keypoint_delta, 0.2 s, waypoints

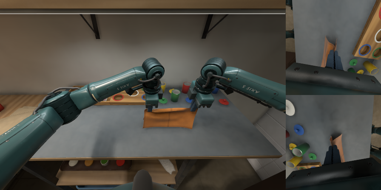R 230 363 367, 0 99 14, 1 14 -99, 2. L 32 365 368, 0 99 14, -3 -14 99, 2. Base. Head 0 38. Camera 481, 0 61 79, 100 0 0

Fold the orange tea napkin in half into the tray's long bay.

R482479500500496513500497523 L483479502498496513498497523
